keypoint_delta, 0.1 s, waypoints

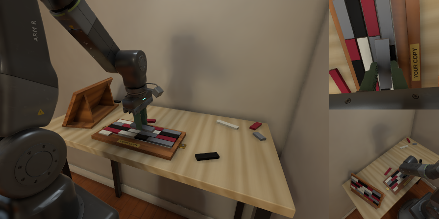R -84 275 544, 6 99 11, -46 13 -88, 23. Base. Camera 342, 0 37 93, 100 0 0

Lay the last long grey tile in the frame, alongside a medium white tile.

R424509491495501497506500512 B500500500
